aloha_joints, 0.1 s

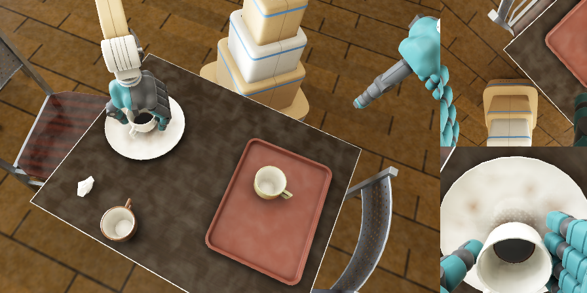R joints -6 62 87 -118 82 95, 348 -611 818, 0 0 -100, 17 99 0, 79, tips 0 -53 180, 43 52 183, 14 52 183, -14 52 183, -43 52 183. L joints 70 -9 53 8 -117 119, 626 -37 1056, 0 0 -100, 0 -100 0, 156, tips 0 97 180, 43 -93 183, 14 -93 183, -14 -93 183, -43 -93 183. Torso joints 571. Camera 880 -610 1656, -38 19 -90, 36 93 5
[1.230, -0.162, 0.917, 0.134, -2.039, 2.071, 1.00, 0.000, 0.097, 0.180, 0.043, -0.093, 0.183, 0.014, -0.093, 0.183, -0.014, -0.093, 0.183, -0.043, -0.093, 0.183, -0.106, 1.082, 1.522, -2.056, 1.429, 1.666, 0.51, 0.000, -0.053, 0.180, 0.043, 0.052, 0.183, 0.014, 0.052, 0.183, -0.014, 0.052, 0.183, -0.043, 0.052, 0.183, 0.571]

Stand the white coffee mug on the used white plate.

[1.228, -0.162, 0.920, 0.134, -2.041, 2.071, 1.00, 0.000, 0.097, 0.180, 0.043, -0.093, 0.183, 0.014, -0.093, 0.183, -0.014, -0.093, 0.183, -0.043, -0.093, 0.183, -0.113, 1.109, 1.545, -2.032, 1.435, 1.685, 0.58, 0.000, -0.061, 0.180, 0.043, 0.059, 0.183, 0.014, 0.059, 0.183, -0.014, 0.060, 0.183, -0.043, 0.059, 0.183, 0.571]
